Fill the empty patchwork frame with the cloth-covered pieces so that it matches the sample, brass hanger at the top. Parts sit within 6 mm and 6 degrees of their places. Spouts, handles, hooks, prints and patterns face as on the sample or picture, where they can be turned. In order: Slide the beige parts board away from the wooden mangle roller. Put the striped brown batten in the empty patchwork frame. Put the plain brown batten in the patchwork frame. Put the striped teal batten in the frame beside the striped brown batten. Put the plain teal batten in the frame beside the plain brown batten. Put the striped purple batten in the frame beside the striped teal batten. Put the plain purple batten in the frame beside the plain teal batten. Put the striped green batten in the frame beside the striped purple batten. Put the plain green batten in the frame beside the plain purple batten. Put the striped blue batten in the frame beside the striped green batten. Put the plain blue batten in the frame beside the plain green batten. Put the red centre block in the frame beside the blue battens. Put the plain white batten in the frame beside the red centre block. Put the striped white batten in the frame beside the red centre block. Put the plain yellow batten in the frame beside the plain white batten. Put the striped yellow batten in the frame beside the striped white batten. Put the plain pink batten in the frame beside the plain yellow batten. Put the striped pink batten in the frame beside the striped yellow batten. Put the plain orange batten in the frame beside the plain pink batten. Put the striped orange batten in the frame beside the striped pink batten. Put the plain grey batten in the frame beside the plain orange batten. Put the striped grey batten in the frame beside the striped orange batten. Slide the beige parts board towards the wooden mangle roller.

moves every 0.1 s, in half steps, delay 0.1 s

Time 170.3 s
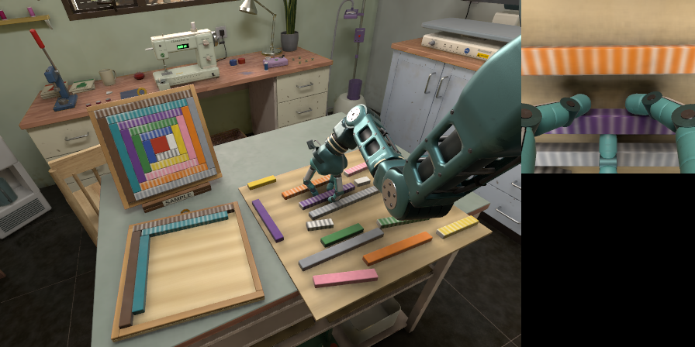C538 R538641406500600500600500492038t500472652i524514652m477513652e560583339

Rt500505500i496498500m504498500
Rt500499500i496498500m500500499
Rt500502499i498499499m503499499
Rt500505497i495497497m507496497
Rt500506498i494497497
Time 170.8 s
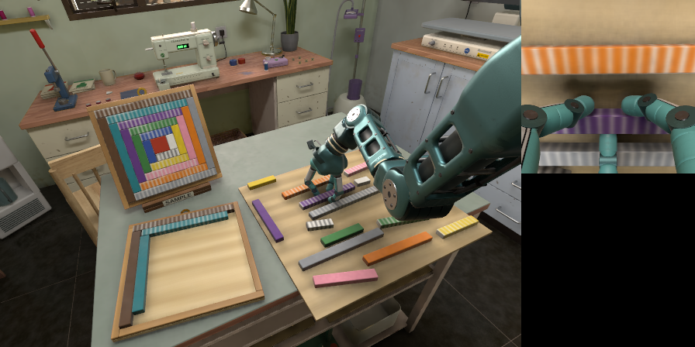C538 R539641406500600500600500492032t500476652i521512652m478513652e560583339

hold
hold
R500472500
R497448501
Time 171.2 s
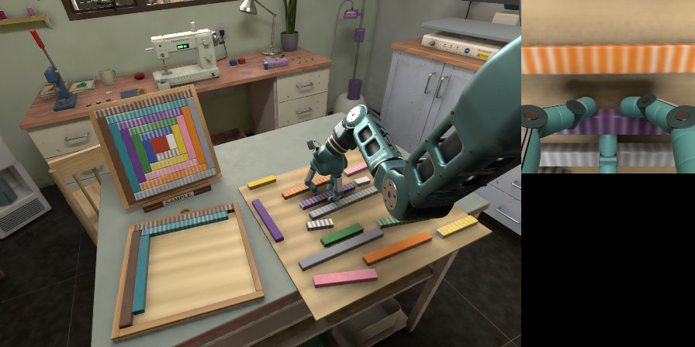C538 R538641406500600500600500492029t500478652i519511651m479512652e560583339

R486452496
R469476489
R447488480
R426488476
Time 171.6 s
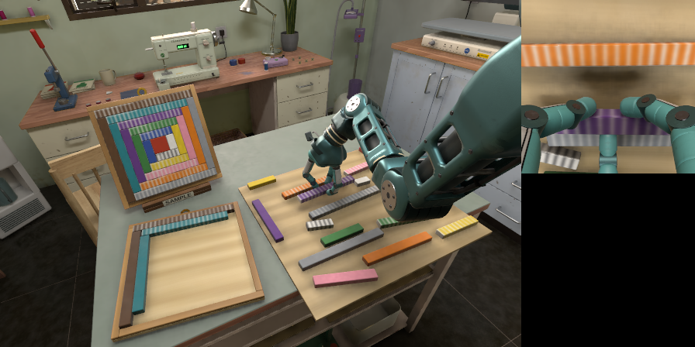C538 R534633405500600500600500492029t500478652i519511651m479512652e558584338

R411488469
R402490466500502500500
R398492464
R396494465500502500500
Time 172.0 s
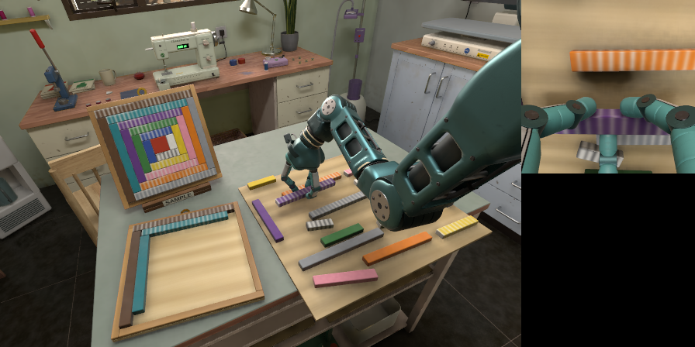C538 R516631399500600500600500491029t500478652i519511651m479512652e551585335

R396496465500502500500
R396496465500504500500
R398498464501504503500
R398498464501504503500
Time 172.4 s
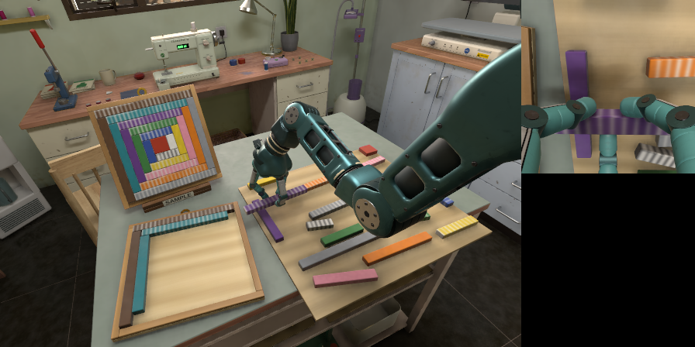C538 R498630392501600500599499490029t500478652i519511651m479512652e545584334

R398500464499506502500
R397498466500506500500
R397500463500508500500
R396498465502508501500
